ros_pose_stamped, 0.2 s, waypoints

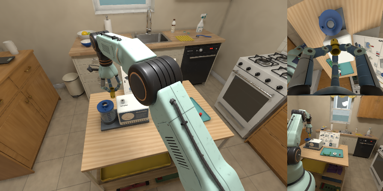R 611 149 269, 0 0 -100, 56 -83 0, 23, tips 0 -18 145, 18 10 147, -17 10 147. Base. Camera 48 180 704, 69 -27 -67, -36 -93 0
pose: {position: {x: 0.6107, y: 0.1495, z: 0.2688}, orientation: {x: -0.956, y: -0.293, z: 0.002, w: 0.001}}
gripper: {position: 0.0228}
thumb: {thumb_x: 0.0000, thumb_y: -0.0177, thumb_z: 0.1449}
index: {index_x: 0.0181, index_y: 0.0099, index_z: 0.1465}
middle: {middle_x: -0.0171, middle_y: 0.0100, middle_z: 0.1467}
base: {forward: 0.0000, left: 0.0000, turn_left: 0.000}

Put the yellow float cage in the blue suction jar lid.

pose: {position: {x: 0.6162, y: 0.1945, z: 0.2558}, orientation: {x: -0.965, y: -0.264, z: 0.002, w: 0.001}}
gripper: {position: 0.0080}
thumb: {thumb_x: 0.0000, thumb_y: -0.0027, thumb_z: 0.1369}
index: {index_x: -0.0039, index_y: -0.0021, index_z: 0.1325}
middle: {middle_x: 0.0059, middle_y: -0.0030, middle_z: 0.1317}
base: {forward: -0.0001, left: 0.0001, turn_left: 0.000}
